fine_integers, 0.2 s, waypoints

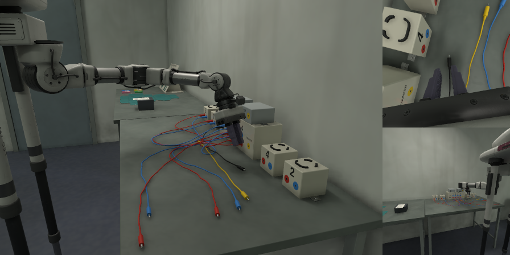R 856 -141 920, 18 -38 -91, -90 -44 1, 20. Base. Camera 471 -944 1239, 25 93 -29, 97 -26 -1
85605,-14056,92011,24283,-15076,5301,2027,0,0,0

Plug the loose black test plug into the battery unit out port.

86198,-16246,89709,23081,-16542,5155,2027,-2,2,1
